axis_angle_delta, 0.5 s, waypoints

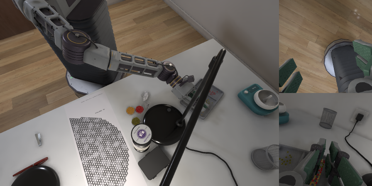R 902 -423 53, 84 -47 -26, -49 -87 2, 12. L 466 142 232, 0 0 -100, 0 -100 0, 112. Camera 739 -772 691, -17 47 -87, 96 29 -4

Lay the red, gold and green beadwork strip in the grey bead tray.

right position: 0.4 -0.1 -0.7; rotation: 0.00 0.01 1.00 5.6; gripper: 1.1
left position: 0.0 0.0 0.0; rotation: -0.31 -0.94 -0.13 0.1
